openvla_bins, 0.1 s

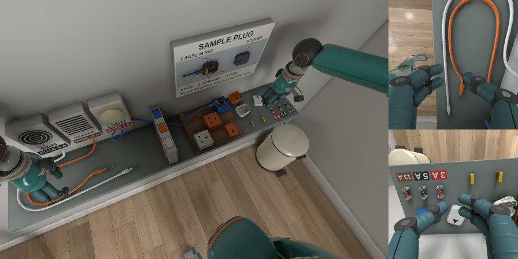R 299 -104 724, -4 45 89, -91 34 -21, 14, tips 0 -16 145, 12 15 147, -12 16 147. L -373 146 518, -5 48 88, -40 -81 42, 30, tips 0 24 146, 12 -23 147, -12 -23 147. Base. Camera 633, 5 -48 -88

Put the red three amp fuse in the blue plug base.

134 128 129 126 127 129 28 128 128 128 128 128 128 128 128 128 128 128 128 128 128 128 61 128 128 128 128 128 128 128 128 128 128 128 128
